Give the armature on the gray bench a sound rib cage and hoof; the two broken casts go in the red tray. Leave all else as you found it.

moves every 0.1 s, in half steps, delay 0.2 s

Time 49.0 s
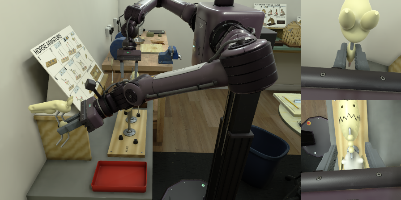C529 R478614505499593463400500501053e514532595 L436606390412542477475500597014e552542359

R504540486e482508483
R503536488e485506488
R502530492e487508488
R502520494
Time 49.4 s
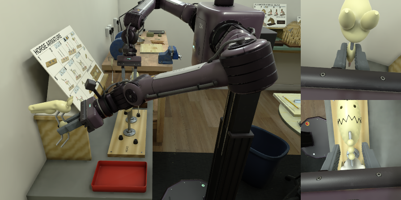C529 R478622502499593463400499501028e510534592 L436606390412542477475500597014e552542359

R502508499
hold
R503502503498500499472
hold
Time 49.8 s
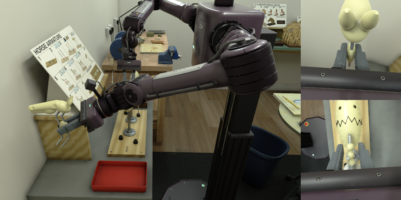C529 R478624501499593463400499501028e509535591 L436606390412542477475500597014e552542359

hold
hold
hold
hold
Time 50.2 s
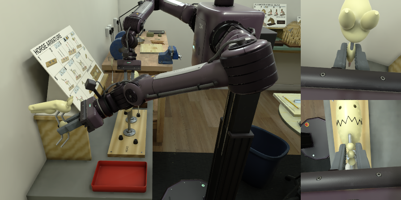C529 R478624501499593462400499501013e509535592 L436606390412542477475500597014e552542359

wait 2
R504488501
R504476501
R501472502
R499472502500502500500
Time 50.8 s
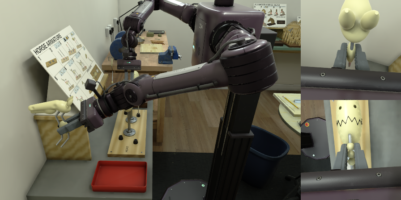C529 R478622501499593462400499501012e510534592 L436606390412542477475500597014e552542359

R499482502500510500500
R495494503500518500500
R491500504500526500500
R488500505500532500500
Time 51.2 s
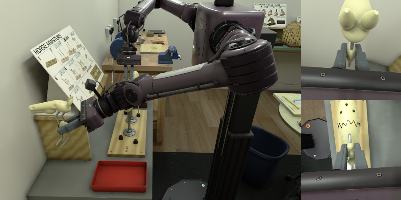C529 R478617501497593462400499506012e511533593 L436606390412542477475500597014e552542359

R488498505499536502500
R488498505499536502500
R490498506500536500500e496492493
R492500508500536500500
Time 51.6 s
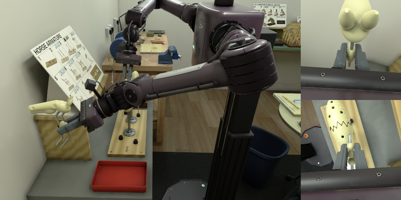C529 R475617502489593464404499527012e511534593 L436606390412542477475500597014e552542359

R489502509500536500500
R489502509500536500500
R489500509502536501500
R491500512502536501500
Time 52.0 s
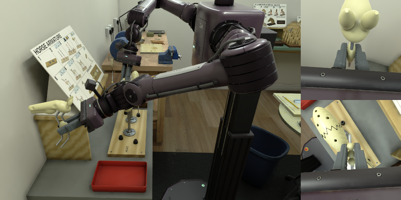C529 R472617503480593468415499553012e511533593 L436606390412542477475500597014e552542359

R492502512500536500500
R494502513500536500500
R494502513500536500500
R496502514500538500500e490490483
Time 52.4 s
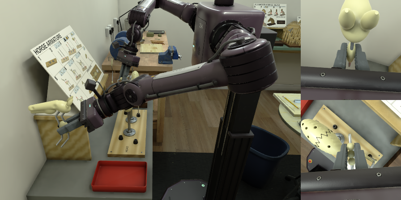C529 R469617505471593477436499577012e509533590 L436606390412542477475500597014e552542359

R496502515500538500500e490488483
R496502515502536501500
R498502516502536501500
R498504516500536500500
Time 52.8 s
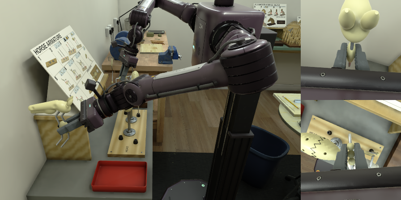C529 R468617508466593486460499592012e506531586 L436606390412542477475500597014e552542359

R498504516499534502500
R500504515500532500500
R501504513500526500500
R502504509500518500500
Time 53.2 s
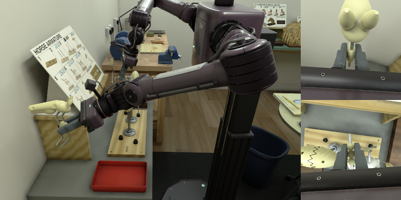C529 R467617511463593496486499599012e504531582 L436606390412542477475500597014e552542359

R503502505
R503500503500502500500
hold
hold
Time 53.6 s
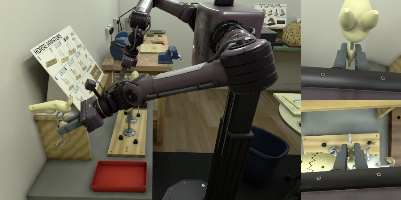C529 R467618512463593500498499600012e503531581 L436606390412542477475500597014e552542359

R503506505
R503512505498500501500
R503514505
R503514503
R504514501
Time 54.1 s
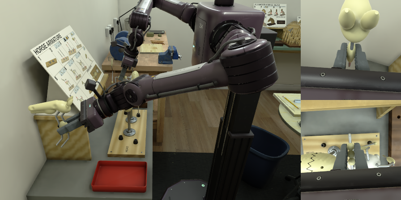C529 R467619513463593499498500600012e503532582 L436606390412542477475500597014e552542359

R502512501
R501508502
hold
hold
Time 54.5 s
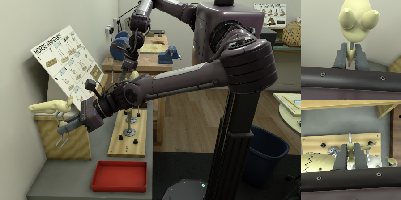C529 R467622512463593499498500600012e503533582 L436606390412542477475500597014e552542359

hold
R503510503
R503518503500498500514
R502514501e498498493
